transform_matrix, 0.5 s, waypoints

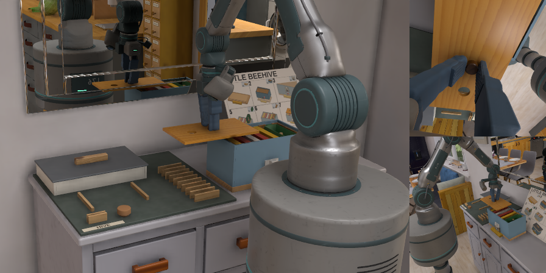R 532 -22 184, -9 0 -100, -100 -1 9, 21. Base. Camera -911 869 748, 81 -48 -33, -50 -86 3
matrix: 0.010 -0.996 -0.093 0.532 -1.000 -0.010 0.001 -0.022 -0.002 0.093 -0.996 0.184; gripper: 0.021
base: 0.000 0.000 0.000

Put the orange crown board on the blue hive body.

matrix: 0.000 -0.996 -0.094 0.530 -1.000 0.001 -0.009 -0.147 0.009 0.094 -0.996 0.182; gripper: 0.013
